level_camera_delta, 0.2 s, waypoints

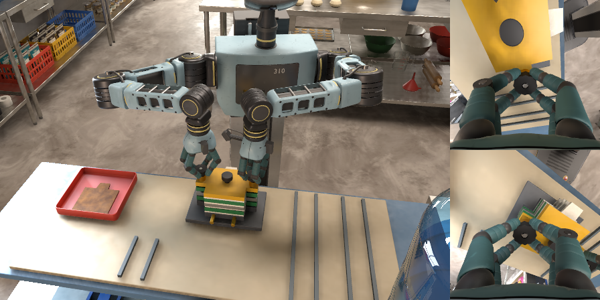R -75 739 870, 0 100 0, 93 0 37, 12, tips 19 -15 129, 19 14 129, -19 13 129, -19 -14 129. L 71 739 845, 0 100 0, 41 0 91, 12, tips 19 14 129, 19 -14 130, -19 -14 130, -19 14 130. Base. Camera 897, -1 61 79, 100 1 0

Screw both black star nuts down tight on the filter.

R499499500500543500488t500502499i500496498m500496498r500504498 L499500501500542500488t500499499i500503499m500503499r500497498 B500500500
